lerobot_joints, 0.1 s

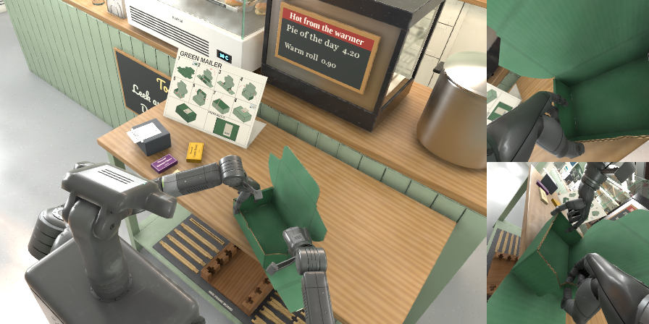R joints 38 32 -43 99 46 -52 -16, 534 -92 844, 31 5 -95, 55 81 22, 0, tips 16 34 107, 20 48 108, 7 46 62, -10 43 56, -22 42 50. L joints 55 21 -50 85 33 -89 35, 559 123 865, -18 9 -98, -98 10 19, 52, tips 18 -5 125, 21 -100 125, 6 -45 68, -9 -38 58, -21 -40 55. Torso joints 298. Base. Camera -140 -371 1896, 58 42 -70, 62 -78 5
{"right_j1.pos": 37.6, "right_j2.pos": 31.8, "right_j3.pos": -43.5, "right_j4.pos": 98.9, "right_j5.pos": 46.3, "right_j6.pos": -52.1, "right_j7.pos": -16.0, "right_grip.pos": 0, "right_thumb_x.pos": 15.5, "right_thumb_y.pos": 34.3, "right_thumb_z.pos": 107.3, "right_index_x.pos": 19.6, "right_index_y.pos": 48.1, "right_index_z.pos": 108.1, "right_middle_x.pos": 6.9, "right_middle_y.pos": 45.6, "right_middle_z.pos": 62.2, "right_ring_x.pos": -9.9, "right_ring_y.pos": 43.2, "right_ring_z.pos": 55.9, "right_little_x.pos": -22.0, "right_little_y.pos": 41.6, "right_little_z.pos": 50.4, "left_j1.pos": 54.8, "left_j2.pos": 21.1, "left_j3.pos": -49.5, "left_j4.pos": 85.1, "left_j5.pos": 32.6, "left_j6.pos": -88.6, "left_j7.pos": 34.7, "left_grip.pos": 54, "left_thumb_x.pos": 18.1, "left_thumb_y.pos": -5.0, "left_thumb_z.pos": 125.4, "left_index_x.pos": 21.1, "left_index_y.pos": -99.8, "left_index_z.pos": 125.2, "left_middle_x.pos": 6.4, "left_middle_y.pos": -44.7, "left_middle_z.pos": 67.8, "left_ring_x.pos": -8.8, "left_ring_y.pos": -37.7, "left_ring_z.pos": 57.8, "left_little_x.pos": -21.4, "left_little_y.pos": -39.6, "left_little_z.pos": 54.8, "t1.pos": 297.6, "forward.pos": 0.0, "left.pos": 0.0, "turn_left.pos": 0.0}

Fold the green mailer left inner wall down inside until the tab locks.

{"right_j1.pos": 37.3, "right_j2.pos": 31.9, "right_j3.pos": -43.3, "right_j4.pos": 98.9, "right_j5.pos": 46.2, "right_j6.pos": -51.8, "right_j7.pos": -15.9, "right_grip.pos": 0, "right_thumb_x.pos": 19.5, "right_thumb_y.pos": 48.0, "right_thumb_z.pos": 96.4, "right_index_x.pos": 24.1, "right_index_y.pos": 31.1, "right_index_z.pos": 92.8, "right_middle_x.pos": 6.9, "right_middle_y.pos": 45.2, "right_middle_z.pos": 62.7, "right_ring_x.pos": -10.0, "right_ring_y.pos": 43.4, "right_ring_z.pos": 55.9, "right_little_x.pos": -21.7, "right_little_y.pos": 41.6, "right_little_z.pos": 50.5, "left_j1.pos": 54.0, "left_j2.pos": 21.9, "left_j3.pos": -49.3, "left_j4.pos": 88.3, "left_j5.pos": 32.8, "left_j6.pos": -90.9, "left_j7.pos": 36.1, "left_grip.pos": 55, "left_thumb_x.pos": 18.4, "left_thumb_y.pos": -6.4, "left_thumb_z.pos": 125.5, "left_index_x.pos": 17.9, "left_index_y.pos": -101.4, "left_index_z.pos": 125.2, "left_middle_x.pos": 6.1, "left_middle_y.pos": -45.1, "left_middle_z.pos": 67.0, "left_ring_x.pos": -8.8, "left_ring_y.pos": -38.0, "left_ring_z.pos": 58.7, "left_little_x.pos": -21.1, "left_little_y.pos": -39.6, "left_little_z.pos": 54.7, "t1.pos": 297.5, "forward.pos": 0.0, "left.pos": 0.1, "turn_left.pos": 0.0}
